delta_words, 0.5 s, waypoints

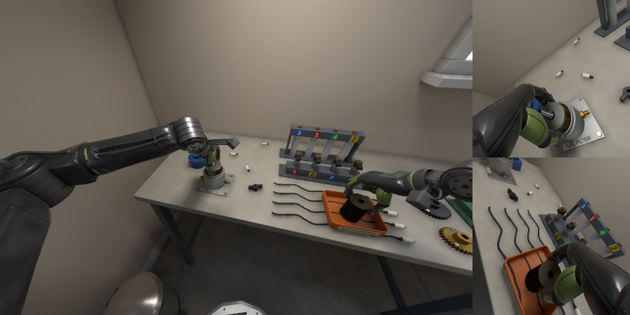R 372 409 278, 0 100 -1, -40 1 92, 49, tips 15 13 124, 24 77 125, 6 77 125, -10 43 56, -22 42 51. L -85 393 419, -2 100 0, -13 -1 -99, 49, tips 15 -14 124, 24 -79 125, 6 -78 125, -10 -43 56, -22 -42 51. Base. Head -6 40. Camera 1336, 0 64 76, 100 0 0

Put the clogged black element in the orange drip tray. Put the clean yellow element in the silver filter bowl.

R up 3 away 1 open 7t500496500i500505500m500505500r500500500l500500500 L up 3 tipaway 0 open 7t500505500i500496500m500496500r500501501l501501501
